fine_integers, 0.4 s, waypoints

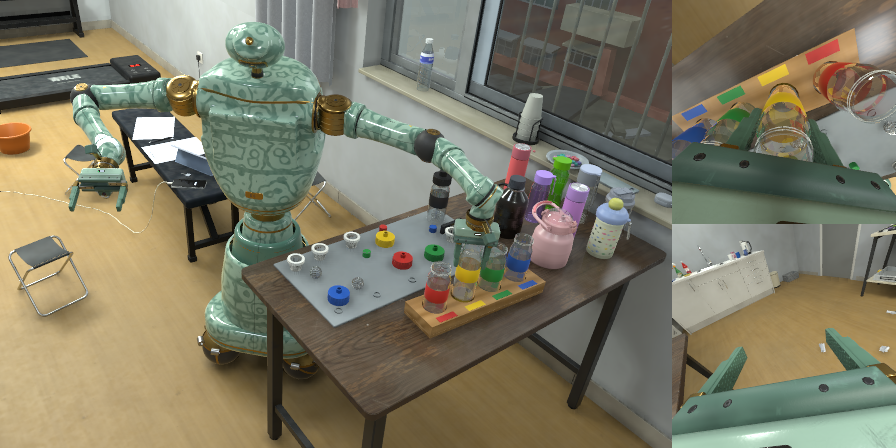R 558 -310 975, 92 25 -30, 26 -97 -1, 110. L 444 687 901, 0 0 -100, 8 -100 0, 61. Base. Camera 1811 528 1840, -83 -13 -54, -19 98 6
55797,-31044,97541,-23866,-3066,-17563,11000,44372,68700,90058,31377,1310,73,6121,0,0,0

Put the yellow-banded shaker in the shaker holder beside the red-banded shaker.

55792,-31052,97540,-23865,-3063,-17563,11000,44374,68712,89029,31379,1299,84,5128,1,-19,-3
